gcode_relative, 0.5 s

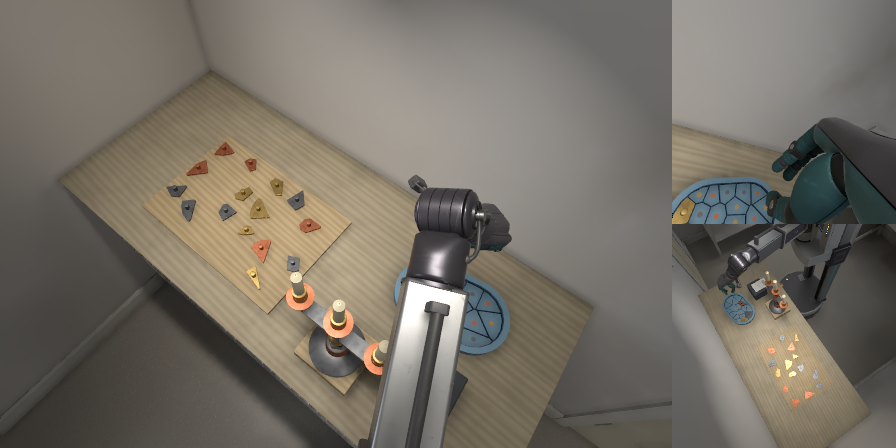R 692 347 320, 1 0 -100, 96 -27 1, 20, tips 15 30 122, 24 65 123, 6 65 123, -8 31 78, -18 32 70. Base. Camera 287 259 971, 32 37 -87, 75 -66 1

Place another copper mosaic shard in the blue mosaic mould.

G91 G1 X0.2 Y-0.1 Z-0.1 A0.0 B0.0 C0.0 S19.8
M100 (base) -7.6 36.8 0.0
